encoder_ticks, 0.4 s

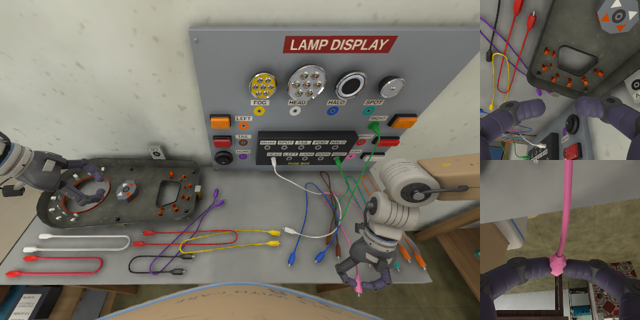R joints 85 48 -124 122 -65 7 -97, 136 -302 906, -50 6 -86, -21 -98 5, 8, tips 0 -15 130, 0 10 129. L joints 128 81 -124 126 -64 13 -12, 331 342 1075, 22 -38 -90, 87 50 0, 26, tips 0 22 130, 0 -21 131. Torso joints 604. Base. Head 0 50. Camera 92 1 1469, 64 0 -77, 0 -100 0
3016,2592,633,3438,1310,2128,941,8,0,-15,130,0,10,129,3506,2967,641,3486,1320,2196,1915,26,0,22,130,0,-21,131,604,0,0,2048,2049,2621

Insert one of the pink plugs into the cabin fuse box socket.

3015,2723,702,3471,1383,2112,1225,0,0,-5,123,0,-3,122,3506,2966,640,3486,1320,2195,1915,26,0,22,130,0,-21,130,604,0,0,2048,2049,2621
